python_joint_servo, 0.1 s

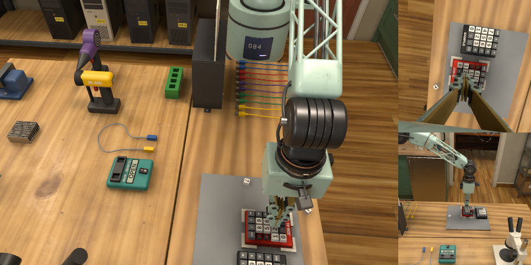R joints 0 58 64 0 58 0, 1030 6 70, 0 0 -100, 1 -100 0, 0. Torso joints 169. Base. Camera 1409 -147 790, -66 -6 -75, -10 100 0
arm.servo_j([-0.007, 1.020, 1.110, -0.002, 1.011, 0.002])
arm.gripper.move(0.000)
torso.move(0.169)
base.move(0.000, 0.000, 0.000)

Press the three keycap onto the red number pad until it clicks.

arm.servo_j([-0.015, 1.009, 1.123, -0.002, 1.009, -0.033])
arm.gripper.move(0.024)
